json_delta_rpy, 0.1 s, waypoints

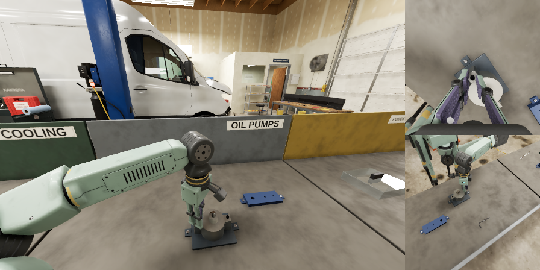R 553 -55 71, 0 0 -100, 77 -63 0, 15. Base. Camera 248 -16 465, 92 -16 -35, -17 -98 0

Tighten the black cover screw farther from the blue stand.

{"arm": {"position": {"x": 3.6, "y": -1.1, "z": 0.1}, "rotation": {"roll": 0.0, "pitch": 0.0, "yaw": 55.2}}, "base": {"forward": -0.1, "left": 0.0, "turn_left": 0.0}}
